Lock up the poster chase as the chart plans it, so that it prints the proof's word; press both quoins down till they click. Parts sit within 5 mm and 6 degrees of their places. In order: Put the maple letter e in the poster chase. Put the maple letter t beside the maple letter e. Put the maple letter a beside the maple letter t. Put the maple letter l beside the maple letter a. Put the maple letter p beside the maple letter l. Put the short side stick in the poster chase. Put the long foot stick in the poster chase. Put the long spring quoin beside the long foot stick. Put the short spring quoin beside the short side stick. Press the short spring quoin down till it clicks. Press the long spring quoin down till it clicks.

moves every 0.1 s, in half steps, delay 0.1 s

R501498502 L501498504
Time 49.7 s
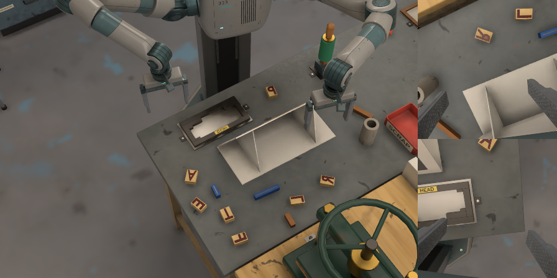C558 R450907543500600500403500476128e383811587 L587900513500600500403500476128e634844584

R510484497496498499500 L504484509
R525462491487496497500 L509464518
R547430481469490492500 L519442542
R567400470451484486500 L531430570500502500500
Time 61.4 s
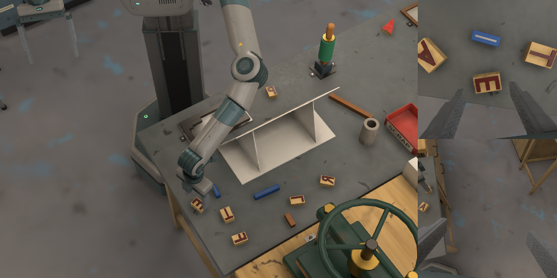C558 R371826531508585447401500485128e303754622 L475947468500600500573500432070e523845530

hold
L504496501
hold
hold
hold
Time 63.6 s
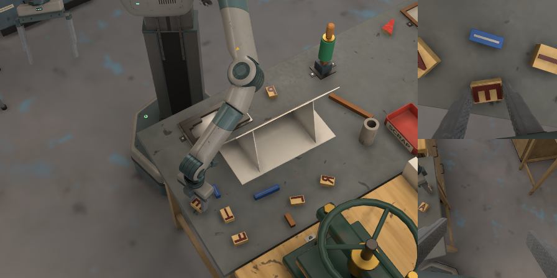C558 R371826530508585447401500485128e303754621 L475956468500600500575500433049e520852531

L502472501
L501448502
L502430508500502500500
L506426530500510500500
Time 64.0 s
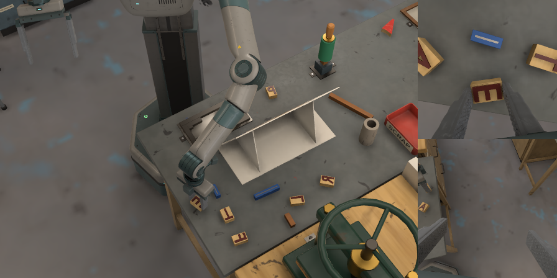C558 R371826530508585447401500485128e303754621 L475951468500600500575500433049e522849530

L507438558500522500500
L509456582500546500500
L510472594502568499500e563464512
L510486594502582499500e555476514
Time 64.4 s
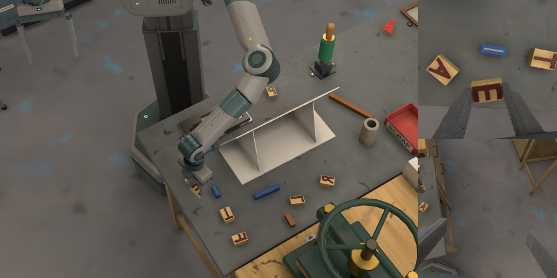C558 R371826530508585447401500485128e303754622 L476941478501600498562498421049e532840531

L509494591502586499500e547480513
L508498587502588499500
L508500587502588499500
L510498586502588499500
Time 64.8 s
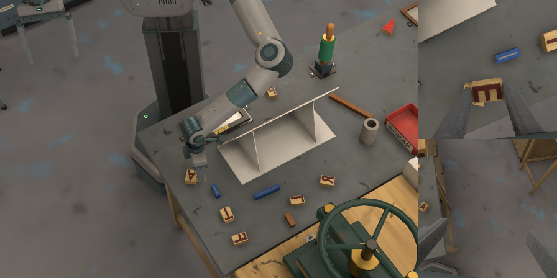C558 R371826530508585448401500485128e303755622 L477940493500600498514498401049e542835533

L512498584502588499500
L516498583502588499500
L517500582502588499500e533486514
L522500583502586499500e528486513
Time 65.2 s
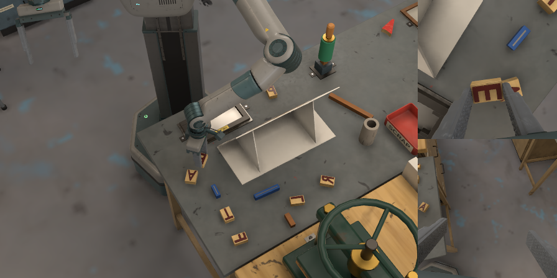C558 R372826530508585447401500485128e303755622 L479940507500600499461499408049e548833536

L523500581502586499500e528484513
L529500579502586499500e531484515
L531498579502588499500
L533498578502588499500
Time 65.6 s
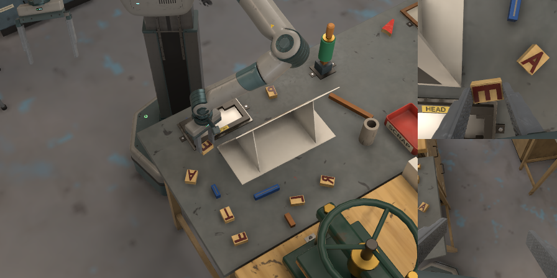C558 R372826530508585447401500485128e303754621 L483940521500600499420499440049e554830539

L535500578500588500500
L538500575500586500500e540500525
L542498574500586500500e543508530
L546498573501586498500e551518536
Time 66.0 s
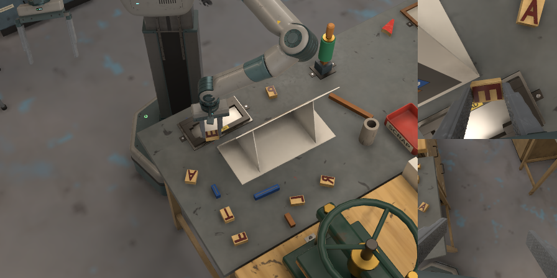C558 R372826530508585447401500485128e303754621 L489940534499600499401499489049e561829543

L547498570499588498500e552520540
L549500568500588500500e558520547
L549502568500588500500e556516547
L551502569500586500500e557518553
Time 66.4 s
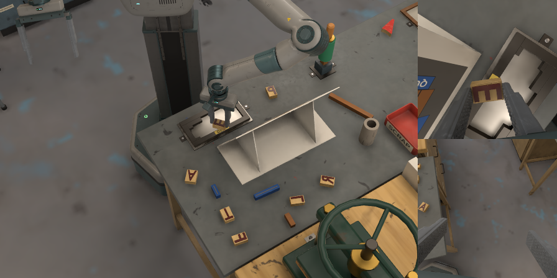C558 R372826530508585447401500485128e303755621 L497940546499600499409500541049e571832550

L552504573499586498500e555518554
L558510580499576498500e557520561
L561518583499564498500e563532574
L548534566502542499500e547536560
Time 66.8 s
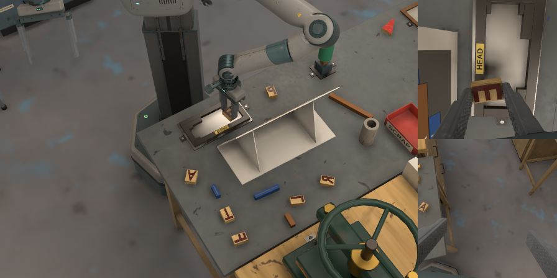C558 R372826530508585447401500485128e303755621 L507941559500600499440500580049e581835560

L529544538
L510534514
L501518504
hold
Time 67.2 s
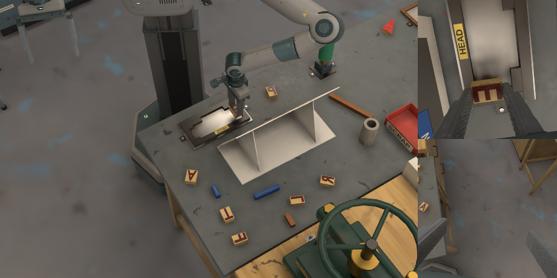C558 R372825531508585447401500485128e303755621 L512948565500600500451500587049e587840567

hold
L501498502498500501500
hold
L501498502
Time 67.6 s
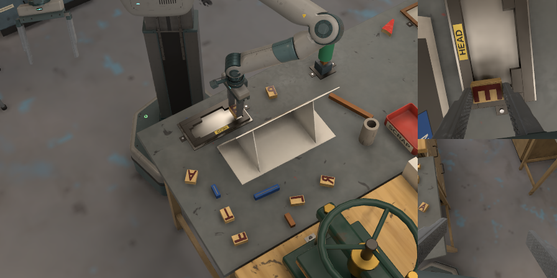C558 R372826530508585447401500485128e303755621 L512948565500600500451500587049e587841568

L499500502
L500506506
L501516510
L501524510
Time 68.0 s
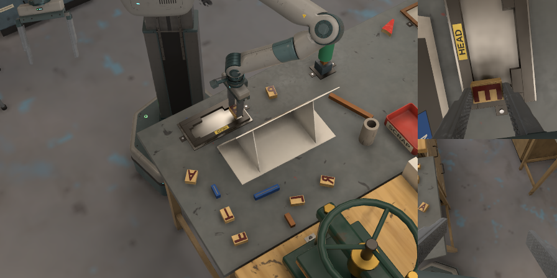C558 R372826530508585447401500485128e303755621 L512949566500600500451500587049e587841568

L500528506499500498500
L501524504
L502518501
L504510501
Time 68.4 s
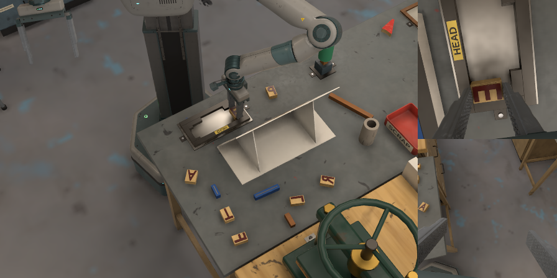C558 R372826530508585447401500485128e303755621 L512953566500600500451501587049e586845567

L508504498
L508502500
hold
hold
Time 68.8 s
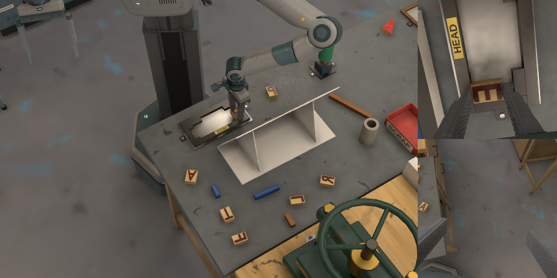C558 R372826530508585447401500485128e303755621 L513955566500600500451500587049e586845568

L500500500500500500510
L500500500500500500508
hold
hold
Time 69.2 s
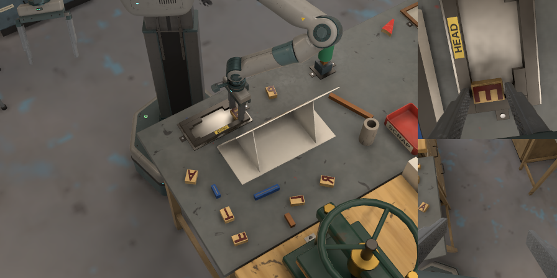C558 R372826530508585447401500485128e303755621 L513955566500600500451500587057e586845568

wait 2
L501498502
L501496502
L501488502
L500476500
